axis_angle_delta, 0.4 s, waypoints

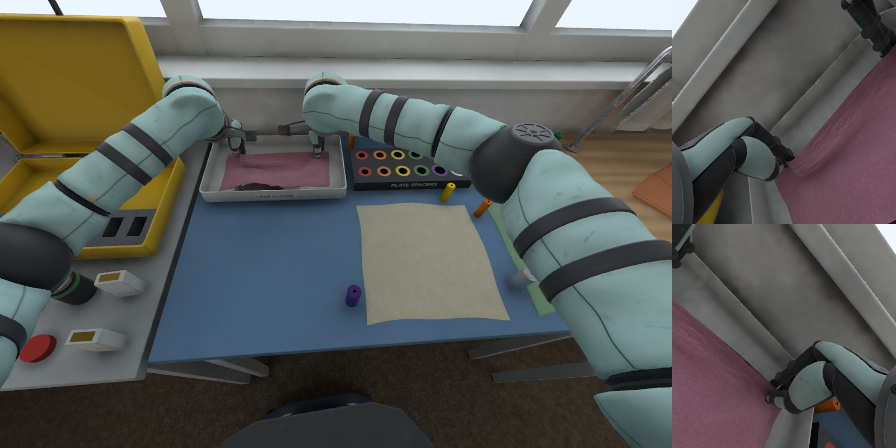R 734 -52 29, 0 1 -100, 100 -6 0, 1, tips 14 25 105, 18 38 104, 3 39 105. L 730 130 29, 0 0 -100, -100 6 0, 0, tips 6 -44 99, 17 -35 103, 3 -56 104. Base. Head -8 38. Camera 239 -12 441, 55 -11 -83, -13 -99 4

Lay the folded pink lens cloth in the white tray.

right position: 0.7 -0.2 -0.7; rotation: -0.47 -0.78 -0.42 0.2; gripper: 0.0; thumb: 0.0 1.0 -0.2; index: -0.2 -0.4 -0.2; middle: 0.1 -0.3 -0.2
left position: 0.7 0.1 -0.7; rotation: 0.50 -0.75 -0.43 0.1; thumb: 1.1 -2.2 -1.4; index: -0.4 2.0 -1.3; middle: 0.1 0.9 -0.3
base: 0.0 0.0 0.0
head: -0.1 0.1
